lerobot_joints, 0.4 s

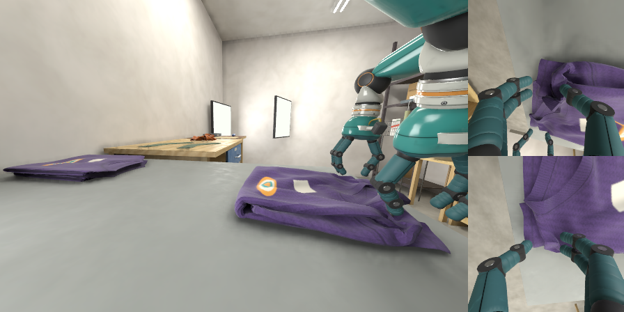R joints 51 118 -50 98 118 -63 -53, 400 -548 51, 4 6 -100, 62 78 7, 43, tips 0 -31 145, 12 30 147, -12 30 147. L joints 144 -19 -86 61 -79 60 161, 236 -386 56, 9 -30 -95, 64 75 -17, 43, tips 0 31 146, 12 -30 147, -12 -30 147. Torso joints 386. Base. Head -28 10. Camera 178 -44 167, 87 -46 -17, -47 -88 0
{"right_j1.pos": 51.5, "right_j2.pos": 118.4, "right_j3.pos": -50.0, "right_j4.pos": 98.4, "right_j5.pos": 118.0, "right_j6.pos": -62.7, "right_j7.pos": -53.1, "right_grip.pos": 34, "right_thumb_x.pos": 0.0, "right_thumb_y.pos": -30.6, "right_thumb_z.pos": 145.5, "right_index_x.pos": 11.5, "right_index_y.pos": 29.9, "right_index_z.pos": 146.8, "right_middle_x.pos": -11.5, "right_middle_y.pos": 29.9, "right_middle_z.pos": 146.8, "left_j1.pos": 143.7, "left_j2.pos": -18.9, "left_j3.pos": -86.5, "left_j4.pos": 61.0, "left_j5.pos": -78.8, "left_j6.pos": 59.5, "left_j7.pos": 160.8, "left_grip.pos": 34, "left_thumb_x.pos": 0.0, "left_thumb_y.pos": 30.7, "left_thumb_z.pos": 145.6, "left_index_x.pos": 11.5, "left_index_y.pos": -29.6, "left_index_z.pos": 146.7, "left_middle_x.pos": -11.5, "left_middle_y.pos": -29.8, "left_middle_z.pos": 146.7, "t1.pos": 386.2, "forward.pos": 0.0, "left.pos": 0.0, "turn_left.pos": 0.0, "pan.pos": -28.0, "tilt.pos": 10.1}

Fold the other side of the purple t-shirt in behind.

{"right_j1.pos": 52.8, "right_j2.pos": 120.0, "right_j3.pos": -47.5, "right_j4.pos": 97.9, "right_j5.pos": 119.0, "right_j6.pos": -67.4, "right_j7.pos": -52.4, "right_grip.pos": 48, "right_thumb_x.pos": 0.0, "right_thumb_y.pos": -39.6, "right_thumb_z.pos": 145.5, "right_index_x.pos": 11.5, "right_index_y.pos": 37.9, "right_index_z.pos": 146.9, "right_middle_x.pos": -11.5, "right_middle_y.pos": 37.9, "right_middle_z.pos": 146.8, "left_j1.pos": 145.5, "left_j2.pos": -17.5, "left_j3.pos": -83.4, "left_j4.pos": 59.8, "left_j5.pos": -76.3, "left_j6.pos": 63.2, "left_j7.pos": 157.8, "left_grip.pos": 47, "left_thumb_x.pos": 0.0, "left_thumb_y.pos": 38.8, "left_thumb_z.pos": 145.6, "left_index_x.pos": 11.5, "left_index_y.pos": -37.6, "left_index_z.pos": 146.7, "left_middle_x.pos": -11.5, "left_middle_y.pos": -37.7, "left_middle_z.pos": 146.7, "t1.pos": 386.2, "forward.pos": 0.0, "left.pos": 0.1, "turn_left.pos": 0.0, "pan.pos": -27.9, "tilt.pos": 10.1}
